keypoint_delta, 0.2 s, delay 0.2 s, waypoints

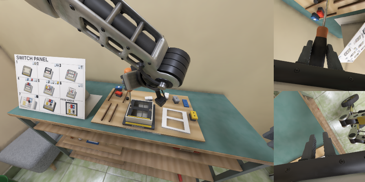R 382 265 118, 0 100 0, -50 0 -87, 18. L -30 192 313, -45 56 70, -84 -1 -54, 32. Base. Camera 1206, 0 61 79, 100 0 0

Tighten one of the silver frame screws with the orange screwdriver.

R499501500 L465504486571500548566500508 B500500500
